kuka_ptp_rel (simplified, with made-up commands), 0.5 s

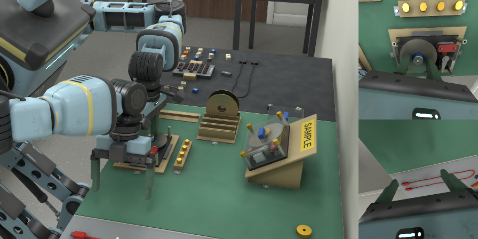R joints 147 53 -116 120 -88 94 -26, 448 -309 76, 0 -30 -95, 100 0 0, 110. L joints 125 9 -93 102 -89 87 78, 429 -30 39, 0 0 -100, -26 -97 0, 41. Torso joints 319. Base. Camera 774 -1112 765, -20 84 -51, 97 23 0

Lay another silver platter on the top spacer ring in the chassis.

R: PTP_REL {A1 -10.91, A2 -6.01, A3 12.78, A4 -15.34, A5 16.45, A6 -22.54, A7 -9.51}
L: PTP_REL {A1 3.37, A2 2.53, A3 3.41, A4 2.78, A5 4.10, A6 3.15, A7 0.35}
SET_torso({t1 1.0})
